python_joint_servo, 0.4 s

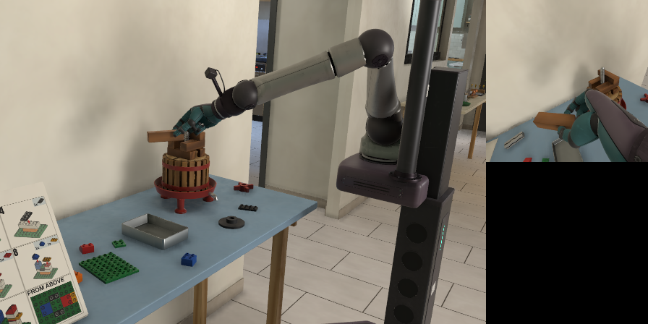R joints -95 46 -57 90 -21 21 137, 513 470 309, 47 61 -64, 77 -63 -3, 12, tips 15 29 124, 15 67 125, 6 45 63, -10 43 56, -22 42 51. Torso joints 675. Base. Camera -402 1540 620, 52 -81 -27, -83 -55 5
arm.servo_j([-1.652, 0.803, -0.991, 1.577, -0.370, 0.364, 2.395])
arm.gripper.move(0.012)
arm.move_thumb(0.015, 0.029, 0.124)
arm.move_index(0.015, 0.067, 0.125)
arm.move_middle(0.006, 0.045, 0.063)
arm.move_ring(-0.010, 0.043, 0.056)
arm.move_little(-0.022, 0.042, 0.051)
torso.move(0.675)
base.move(0.000, 0.000, 0.000)

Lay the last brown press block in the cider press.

arm.servo_j([-1.543, 0.900, -1.008, 1.353, -0.290, 0.706, 2.494])
arm.gripper.move(0.000)
arm.move_thumb(0.016, 0.042, 0.120)
arm.move_index(0.018, 0.054, 0.121)
arm.move_ring(-0.010, 0.044, 0.056)
